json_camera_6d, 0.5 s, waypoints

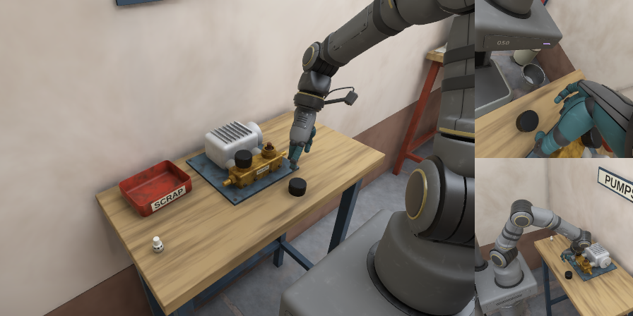R 143 4 690, 8 75 66, -54 59 -60, 37, tips 13 5 97, 13 73 99, 5 36 63. Base. Camera 1325, -1 -81 -59
{"arm": {"position": [0.143, 0.004, 0.690], "rotation": [0.836, 0.313, -0.451, -0.543, 0.586, -0.601], "gripper": 0.037, "thumb": [0.013, 0.005, 0.097], "index": [0.013, 0.073, 0.099], "middle": [0.005, 0.036, 0.063]}, "base": [0.000, 0.000, 0.000]}

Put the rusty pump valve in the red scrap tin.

{"arm": {"position": [0.104, -0.045, 0.715], "rotation": [0.836, 0.316, -0.448, -0.547, 0.520, -0.656], "gripper": 0.014, "thumb": [0.014, 0.020, 0.091], "index": [0.014, 0.060, 0.092], "middle": [0.006, 0.036, 0.063]}, "base": [0.000, 0.000, 0.000]}
